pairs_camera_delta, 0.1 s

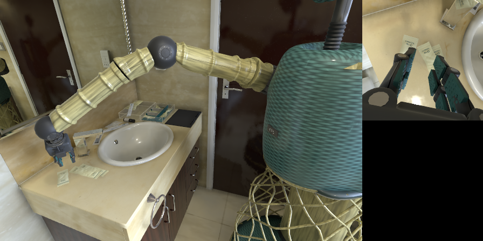R -511 167 861, -21 61 77, 87 -25 43, 36. Base. Camera 634, -4 -89 -45

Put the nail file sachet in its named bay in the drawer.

position x=-5 y=+4 z=-7 rotation rx=+0.0 ry=+0.0 rz=+0.2 | base forward=+0 left=+0 turn_left=+0.0
